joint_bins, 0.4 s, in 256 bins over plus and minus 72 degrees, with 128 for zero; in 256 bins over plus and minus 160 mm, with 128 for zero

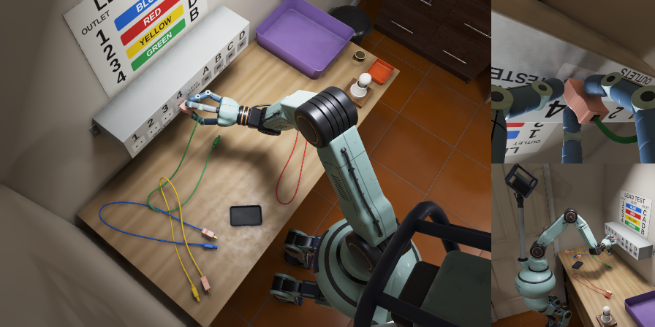R joints 36 34 114 -44 -77 -70, 579 -237 1040, 99 13 1, -13 99 0, 23, tips 0 -18 145, 18 9 146, -18 9 146. Torso joints 242. Base. Camera 267 280 1978, 9 -38 -92, -94 -33 4

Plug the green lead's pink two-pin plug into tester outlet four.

124 124 137 140 128 121 47 128 128 129 127 128 128 128 128 128 128 128 128 128
